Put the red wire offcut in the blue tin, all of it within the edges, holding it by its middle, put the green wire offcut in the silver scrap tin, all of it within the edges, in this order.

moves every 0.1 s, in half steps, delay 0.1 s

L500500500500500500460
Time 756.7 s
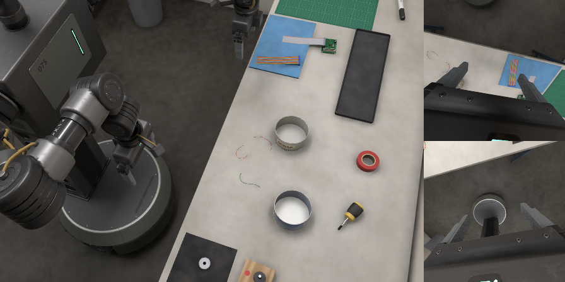C559 R440732367500600500466500406110e410656314 L511728464500600500534500594110e477653515

L501502492500514500460e497492491
L504508480500534500460e494478475
L506512467500556500500e491470460
L507516459500568500500e496480455
L510516457500574500500e500490453
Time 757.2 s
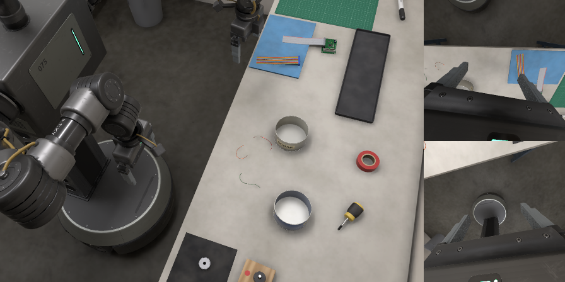C559 R440732367500600500466500406110e410656314 L512730460500600500558500582110e476650510

L510518457500574500460e502498454
L510518457500574498460e504502456
L508518457498576498460e506508456
L508516455498576500460
L508518457500576500467
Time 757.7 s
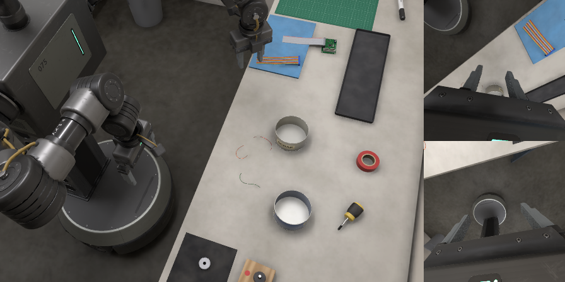C559 R440732367500600500466500406110e410656314 L514734449500600500595500530044e476649498

L510518455500576500500
L510518457500576500500e504514454
L510518457500576500500e506520456
L508520457500576498500e504518456
L510520455498576498500e502518456
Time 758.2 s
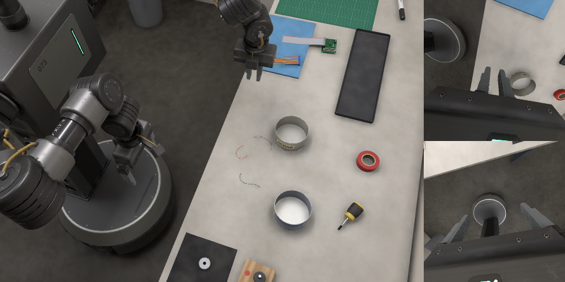C559 R440732366500600500466500406110e410656314 L516739438500600500594501465018e477652486

L508522455500576500500e500522453
L510522457500576500500e502528454
L510524457500576500500e502530454
L510524457500576500500e500532455
L508526457500576500500e495528448
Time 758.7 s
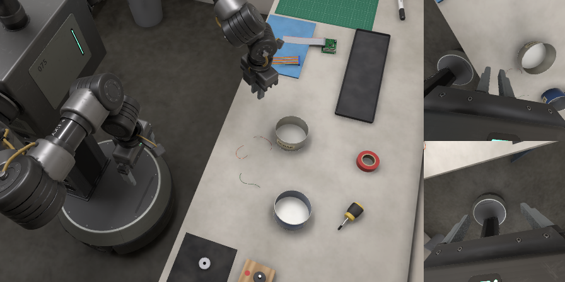C559 R440732366500600500466500406110e410656314 L519744427500600500552500415018e478658474

L508524457500576500500e493530450
L510524457500576498500e493532450
L510522455498576498500e491532448
L510524457500576500500e487536447
L507522459500572500500e485540445
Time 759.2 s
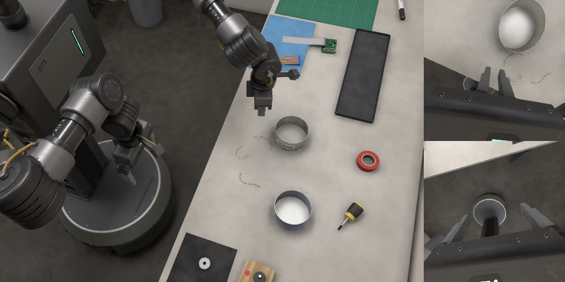C559 R440732366500600500466500406110e410656314 L521750416500600500489500401018e476666461

L507522461500566500500e484536451
L506518468500556500500e485524461
L506512477500544500500e487514471
L504508487498528498500e493514482
L503504492498514498500e497510491
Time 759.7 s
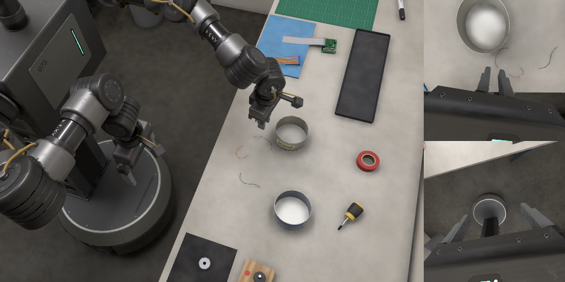C559 R440732366500600500466500406110e410656314 L522755408500600500444500417018e472673449

L501502496e498500498
L500500498500500500500e498498498
hold
hold
hold
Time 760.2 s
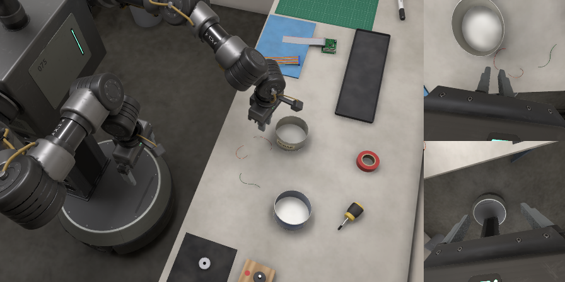C559 R440732366500600500466500406110e410656314 L522755407500600500441500419018e472674448

L507528497500502500500
L511558494
L509576495
L507570497500502500500
L502556500
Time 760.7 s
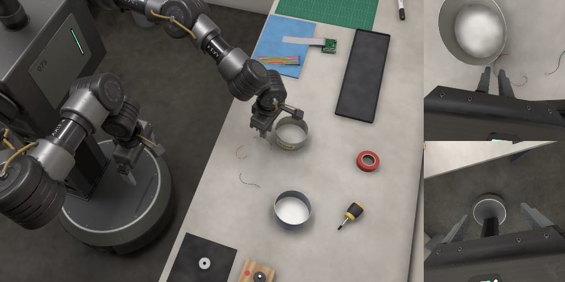C559 R440732366500600500466500406110e410656314 L524766407500600500440500420018e471682446

L500540500
L500520500
hold
hold
hold
L498478500
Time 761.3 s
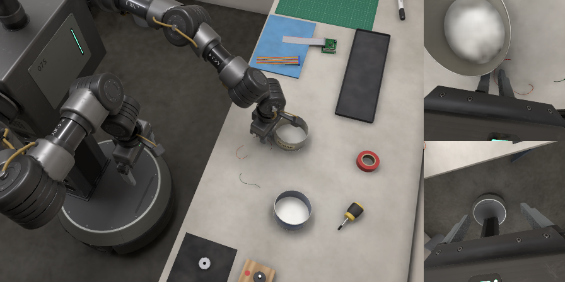C559 R440732367500600500466500406110e410656314 L524773407500600500439500420018e472689445

L498452500
L500430500
L500428500
L500438502
L500452500
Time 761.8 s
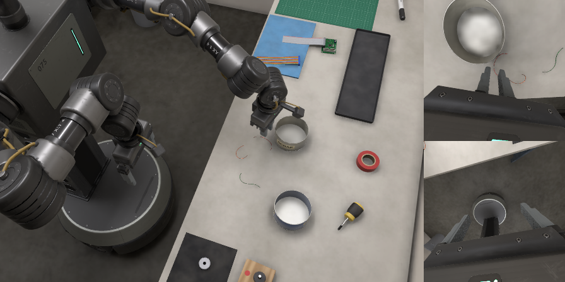C559 R440732367500600500466500406110e410656314 L524760407500600500439500420018e471680446

R500500500 L500474500
hold
hold
hold
L495530503500496500500
L493558505500494500500
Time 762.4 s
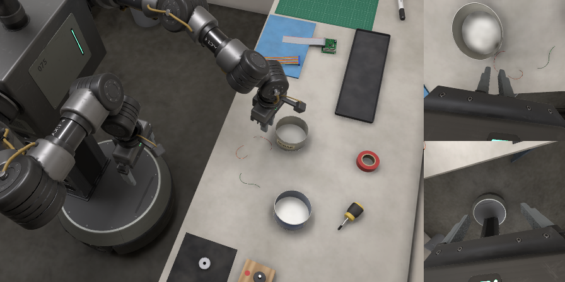C559 R440732366500600500466500406110e410656314 L524755406500600500439500420018e470676445

L495576505
L500570502500498500500
L500558500
L500540498
L500522500
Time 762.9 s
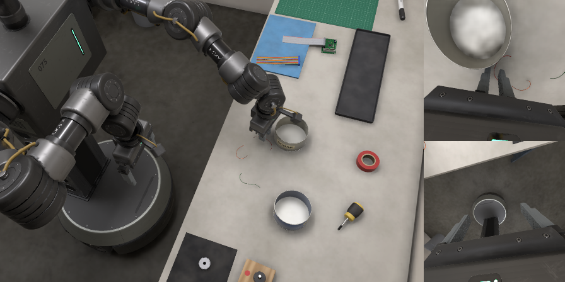C559 R440732366500600500466500406110e410656314 L523771407500600500442500419018e472686446

hold
hold
hold
L500506500500500500497
hold
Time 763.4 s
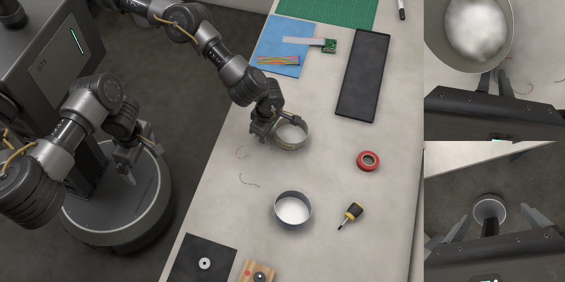C559 R439732366500600500466500406110e410656314 L523773407500600500442500419018e472687446

hold
L500506500500500500497
hold
L500506500500500500497
hold
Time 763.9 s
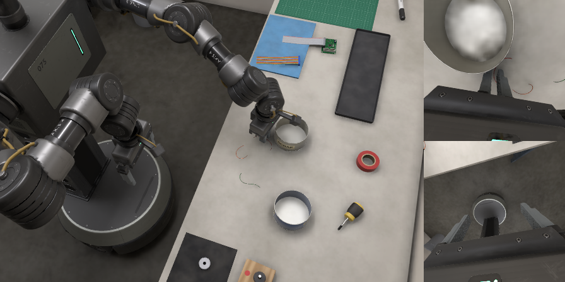C559 R439732367500600500466500406110e410656314 L523773407500600500442500419008e472687446

L500506500500500500497
hold
hold
L500494502
L500476502
L502452502
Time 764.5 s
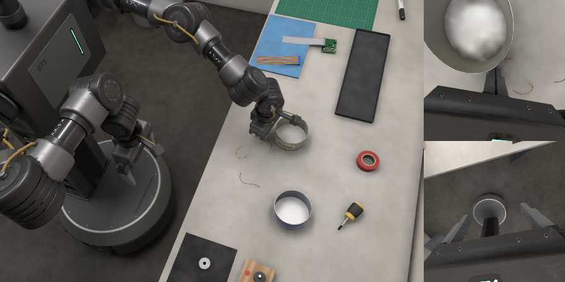C559 R439732366500600500466500406110e410656314 L523773407500600500442500419002e472687446

L502434502
L500434502
L498440500
L500456500
L500478500
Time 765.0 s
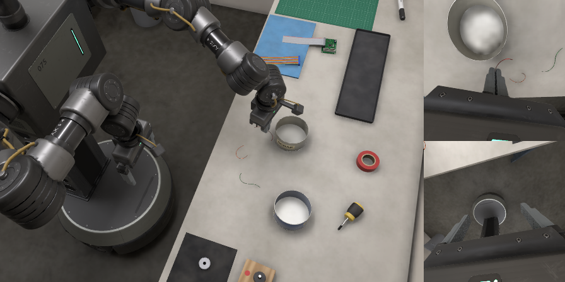C559 R439732367500600500466500406110e410656314 L524759407500600500442500419002e472677448

hold
hold
L505498481495506493500
L513496460491510484500
L519494440486514477500e499508496
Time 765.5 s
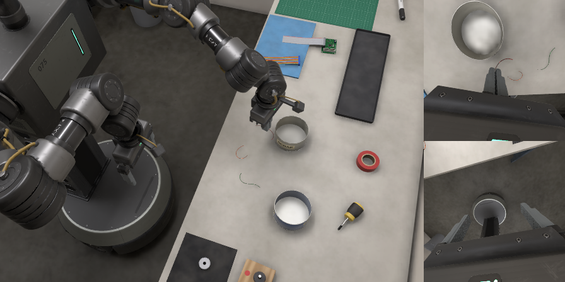C559 R440732367500600500466500406110e410656314 L524756405503600498440500420002e471675447

L520494432484516475500
L521494429485518473500
L521492427483518471500e502506500
L521490427483518471500
L521490429483518473500
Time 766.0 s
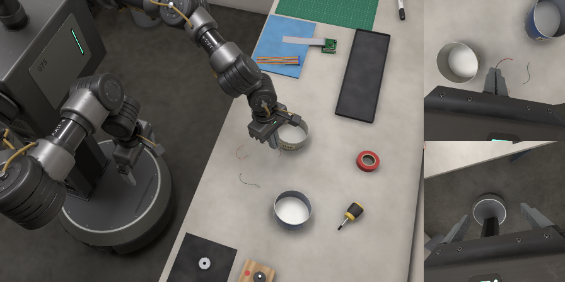C559 R440732366500600500466500406110e410656314 L529755388524596483430505429002e471677446

L521492427483518473500
L522492425483518471500
L521490427483518471500
L519488426483520471500
L519490426483520473500
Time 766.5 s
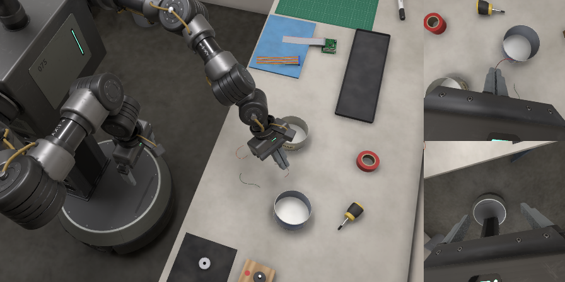C559 R440732366500600500466500406110e410656314 L535752370542584465422514439002e470680444

L519492428483518473500
L518490432483516473500
L515490440484516475500
L511492451487514479500e496536489
L509494463491510484500
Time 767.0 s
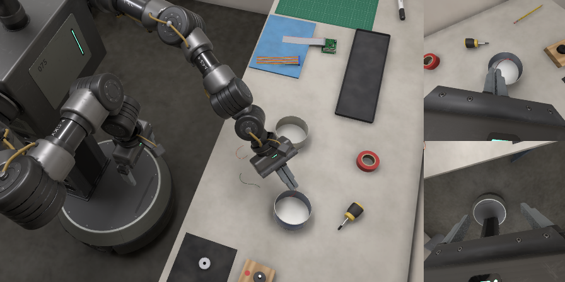C559 R440732366500600500466500406110e410656314 L539750353552568448418524449002e468687440

L506498479494506491500
L504498489
hold
hold
hold
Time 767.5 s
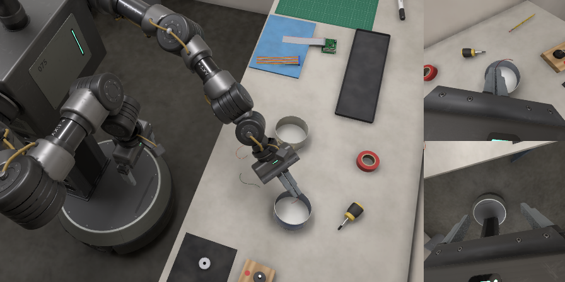C559 R440732366500600500466500406110e410656314 L540749349554563444417527451002e467692438

L503520496
L503542492
L504558489
L506554491
L503548494
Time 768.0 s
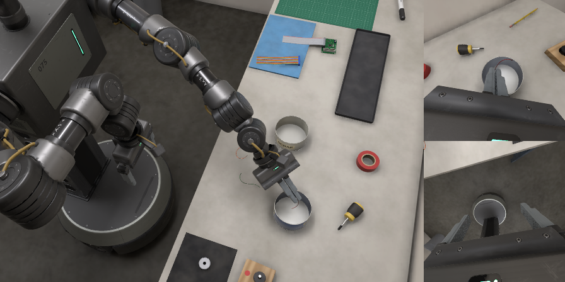C559 R440732366500600500466500406110e410656314 L541757348553563444417527451002e464699435

L501534496
Re500500500 L500518498
hold
hold
hold
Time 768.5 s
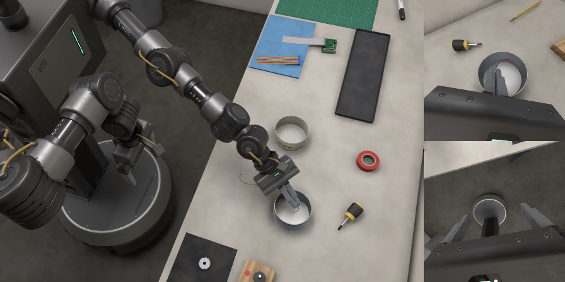C559 R440732366500600500466500406110e410656314 L541763347554563444417527451002e457711430

hold
L500500500500500500511
hold
hold
hold
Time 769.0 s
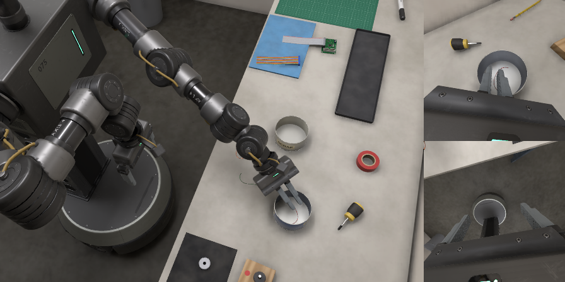C559 R440732366500600500466500406110e410656314 L541763347554563444417527451013e457711430

hold
L501498508e524470514
L494482509e547434535
L488464510e554418548
L484462511e543432544
L483454517e542438548
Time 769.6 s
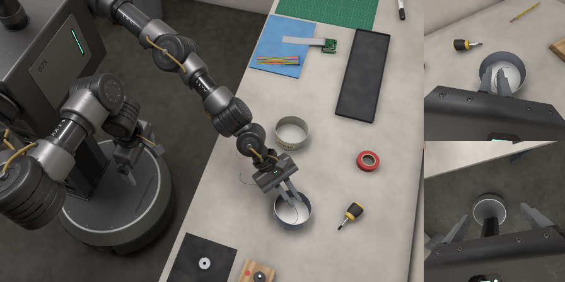C559 R440732366500600500466500406110e410656314 L540761348554563444417527451013e464701435

L478446520
L483452517
L490478510
hold
hold
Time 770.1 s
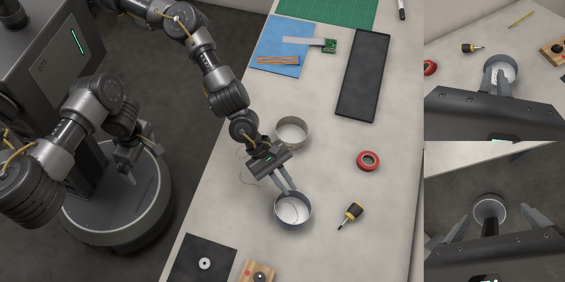C559 R440732367500600500466500406110e410656314 L536750352554563444417527451013e471688445

hold
L500500500
R502500500500504500460 L498498512500498502540
R508502499500514500460e499488506 L495492542503496507540
R516506499500526500460e496476511 L491486576506492511540
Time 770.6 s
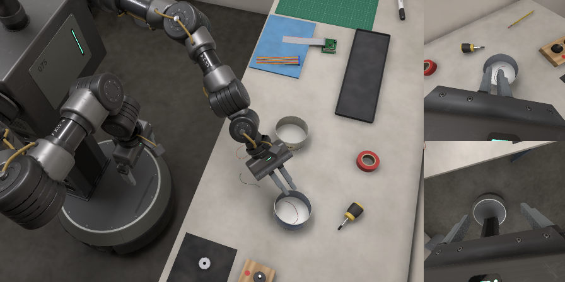C559 R440732366500600500465500406110e410656314 L536751353554563444417526451013e472688445

R526506503500540500460e497468518 L488480601507490516540
R532510504500552500460e500466524 L484480615507488518540
R539512499500564500460e503462531 L485478619509486518540
R543514498500568500460e504462535 L481480617511486520540
R543514496500570498467e511480530 L481480617511488520537
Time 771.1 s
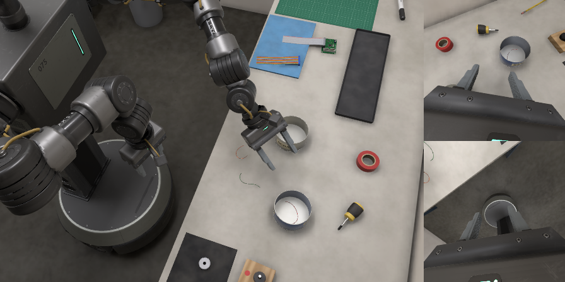C559 R446734366499600500434499425051e410649319 L533746376550572452419520444073e480675465

R543514498500570498500e519502520 L481480617509488520500
R543514498500572498500 L483480619509486518500
R545514498500572500500 L483480617511486520500
R545516496500572500500 L483480619511488520500
R547514498500570500500 L481480617511488520500
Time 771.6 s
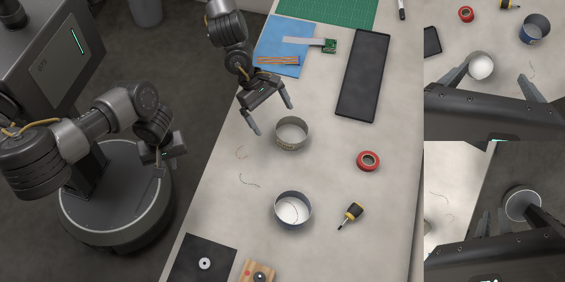C559 R457738365500600500402500478018e415649324 L529741405543583463424512437110e483664487

R547516500498572498500 L481480618509486518500
R550516503498572498500 L481478618509486518500
R550518503500570500500e527512533 L481478618511486520500
R554520504500570500500e528510539 L482478615511488520500e479474571
R556520504498570498500e530518538 L483482605509488518500e479478563
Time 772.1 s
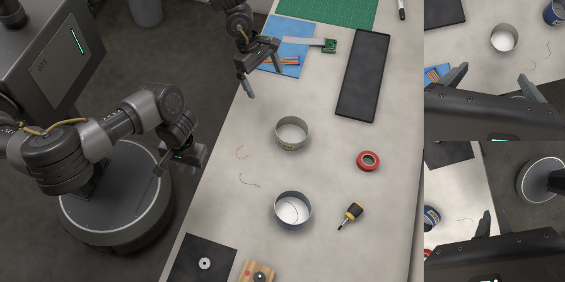C559 R470742365499600500408499539018e422655330 L524736434533591474430505429110e480658508

R556522504500570498500e532532534 L486484591507490516500e482482556
R558522506500570498500 L489488573506492511500
R560522507500570500500 L491490551505494509500
R560522507500572500500e533526555 L495496528
R560522507500572500500
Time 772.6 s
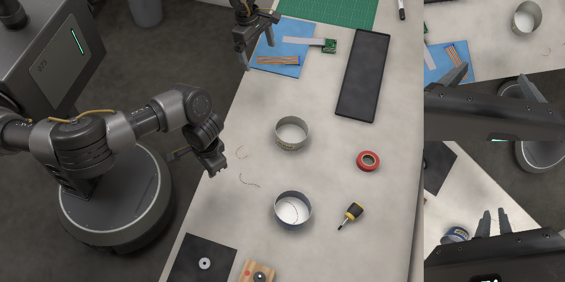C559 R484747367500600500447500585018e430662340 L521732455524595481435501424110e476655521

R560522507498570498500 L500500500502500500500
R560522507498568498500
R556522506500564500500
R550520505500558500500e525542576
R540516505498548500500e519536566
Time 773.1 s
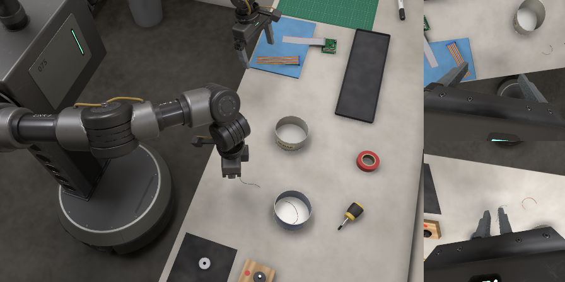C559 R499753368500600500504500600018e439672356 L521732456524596482435502424110e476654521

R528508503498536498500
R514504502
R506502499
hold
R500500500500500500500
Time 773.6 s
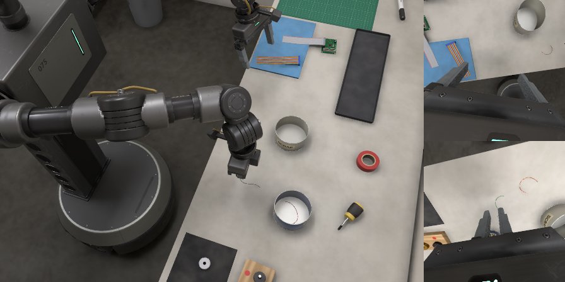C559 R505755369500600500530500595018e441678367 L521732456523596482435502424110e476654521

R500498500
hold
hold
R506530499
R513560498500498500500
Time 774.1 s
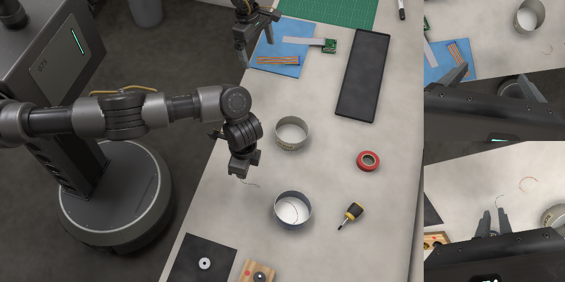C559 R505755369500600500530500595018e442678367 L521732456523596482435502424110e476654521

R514578500
R512570500
R506556499
R502540500
R502520500
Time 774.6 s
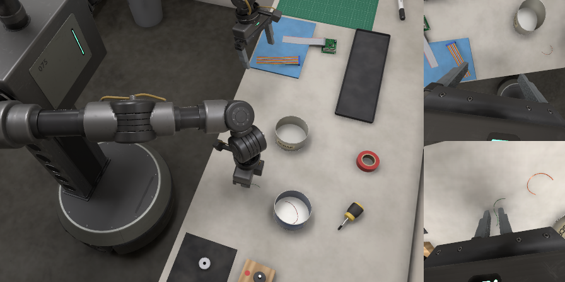C559 R507771369500600500529500596018e443691372 L521732456523596482435502424110e476654521

hold
R500504498
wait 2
R500504498500500500497
L500500500
hold
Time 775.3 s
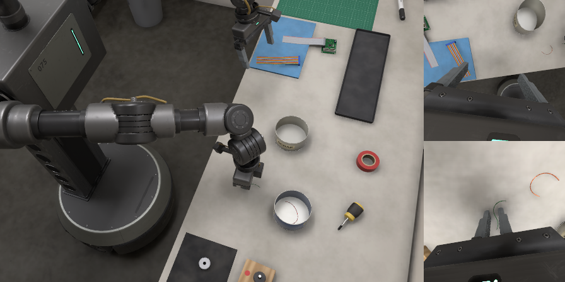C559 R508773369500600500529500596018e443692372 L521732456524596482435502424110e476654521

R500504500500500500497
hold
R500504500500500500497
hold
R500504500500500500497
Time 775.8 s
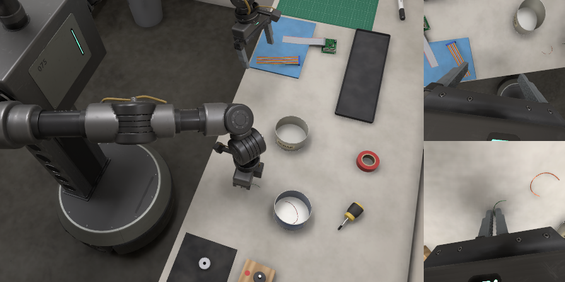C559 R508773369500600500529500596008e443692372 L521732456524596482435502424110e476654521

hold
hold
R500494500
R500474500
R500452498
R498436500
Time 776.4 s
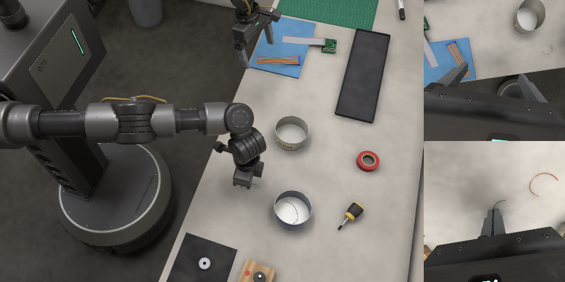C559 R508771369500600500529500596002e443691372 L521732456523596482435502424110e476654521

R498434502
R498440500
R498458500
hold
hold
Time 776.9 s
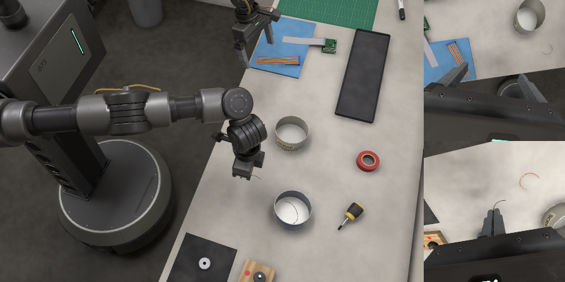C559 R508757369500600500529500596002e442681372 L521732456523596482435502424110e476654521

hold
hold
R520498522502494490500
R541498544502488478500
R560498563501484470500
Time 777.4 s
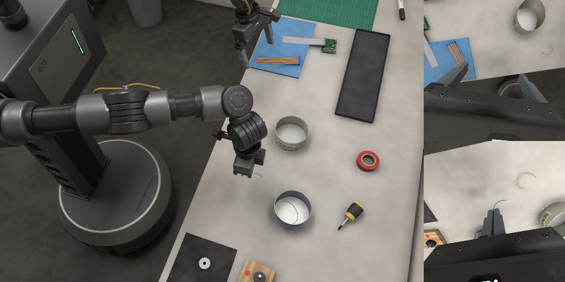C559 R510756372504600501527498596002e442681372 L521732456523596482435502424110e476654521

R567496571502482466500
R570496575504480464500
R572494576505480460500
R570494573503480462500
R570494575503482462500
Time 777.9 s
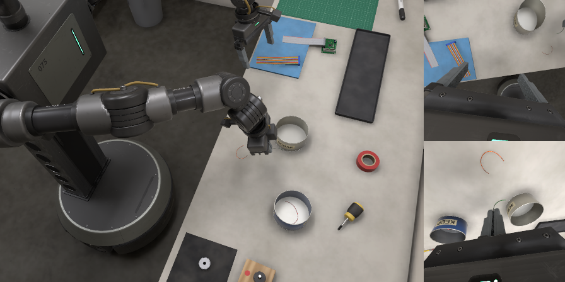C559 R526756389533594506510491599002e442681372 L521732456523596482435502424110e476654521

R566494575504482464500
R561494568504484466500
R549494553503486472500
R537498541502488478500
R522498522502492486500
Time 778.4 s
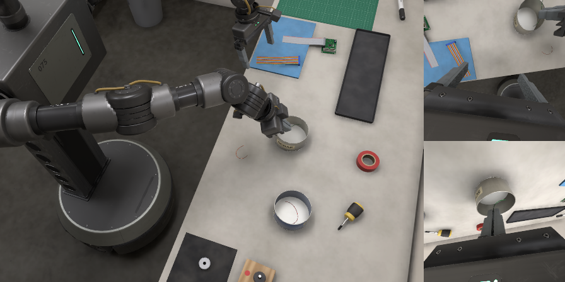C559 R541754405555583514493488599002e443686377 L521732456523596482435502424110e476654521

R510500510
R504498501500500498500
hold
hold
R502506500494490499500
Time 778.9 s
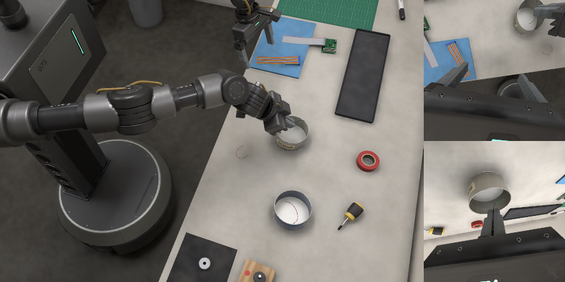C559 R543754407558580515490488599002e443687378 L521732456523596482435502424110e476654521

R506512499486482498500
R509524497482478497500
R509530497484480497500
R506544499490486498500
R502552500
